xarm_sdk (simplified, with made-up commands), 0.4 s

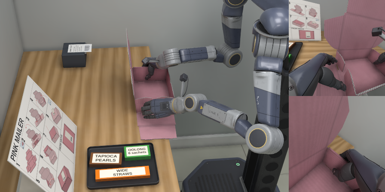R 430 -245 27, 24 -11 -97, 25 -95 17, 3, tips 17 39 122, 22 60 125, 3 54 125, -12 50 120, -27 55 110. L 410 7 50, 2 -71 -70, -100 -2 -1, 81, tips 15 -3 127, 21 -97 126, 4 -101 126, -13 -103 122, -28 -102 104. Base. Camera 589 1273 1080, -8 -79 -61, -100 9 1
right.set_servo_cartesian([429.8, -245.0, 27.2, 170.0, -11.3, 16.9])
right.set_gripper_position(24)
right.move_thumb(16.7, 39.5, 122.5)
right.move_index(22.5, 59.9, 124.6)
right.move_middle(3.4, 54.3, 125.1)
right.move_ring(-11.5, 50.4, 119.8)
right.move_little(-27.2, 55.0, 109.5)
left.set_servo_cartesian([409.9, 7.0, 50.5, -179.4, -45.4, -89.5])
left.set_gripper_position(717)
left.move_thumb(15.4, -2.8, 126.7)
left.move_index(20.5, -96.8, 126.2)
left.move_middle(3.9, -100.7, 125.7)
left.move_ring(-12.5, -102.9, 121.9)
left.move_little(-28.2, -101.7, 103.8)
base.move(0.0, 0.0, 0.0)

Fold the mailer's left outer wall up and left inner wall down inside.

right.set_servo_cartesian([428.6, -243.7, 22.8, 170.3, -10.9, 17.0])
right.set_gripper_position(0)
right.move_thumb(10.7, 60.5, 113.5)
right.move_index(20.5, 40.9, 116.6)
right.move_middle(4.8, 41.7, 118.2)
right.move_ring(-10.5, 44.4, 115.7)
right.move_little(-27.2, 55.4, 109.5)
left.set_servo_cartesian([370.2, 96.3, 58.5, -177.3, -51.2, -94.6])
left.set_gripper_position(633)
left.move_thumb(15.4, -4.4, 125.1)
left.move_index(20.5, -86.9, 125.6)
left.move_middle(3.9, -86.0, 125.8)
left.move_ring(-12.5, -86.2, 121.6)
left.move_little(-27.1, -89.4, 108.9)
base.move(-0.1, 0.1, 0.0)
